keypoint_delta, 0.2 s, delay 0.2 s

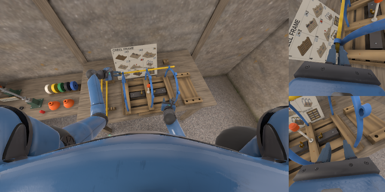R 180 733 333, 12 57 81, 99 0 -14, 40. L -212 669 551, 62 58 52, 14 57 -81, 13. Base. Head 0 63. Camera 874, 0 89 45, 100 0 0

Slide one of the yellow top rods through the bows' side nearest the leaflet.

R500500500 L498501500502509485497489513 B500500500 E499500
